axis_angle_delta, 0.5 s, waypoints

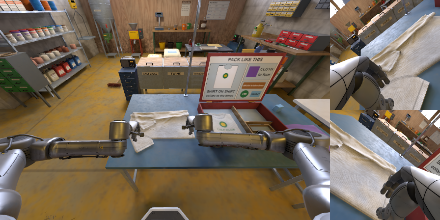R 585 -159 67, 2 0 -100, 100 1 2, 31, tips 15 27 134, 25 74 135, 7 74 135, -11 75 131. L 530 172 79, 0 0 -100, -100 -1 0, 33, tips 14 -25 134, 25 -74 135, 6 -75 135, -11 -76 132. Base. Head 0 42. Camera 139 0 648, 74 0 -67, 0 -100 0

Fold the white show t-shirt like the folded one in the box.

right position: 0.0 -0.7 -3.3; rotation: 0.16 -0.91 -0.38 1.2; gripper: 3.1; thumb: 0.0 0.0 0.0; index: 0.0 0.0 0.0
left position: -4.1 -0.8 -4.4; rotation: 0.01 -0.88 -0.47 0.8; gripper: 3.1; thumb: 0.0 -0.2 0.0; index: -0.1 0.0 0.0; middle: 0.0 0.0 0.0; ring: 0.0 0.1 0.0
base: 0.0 0.0 0.0
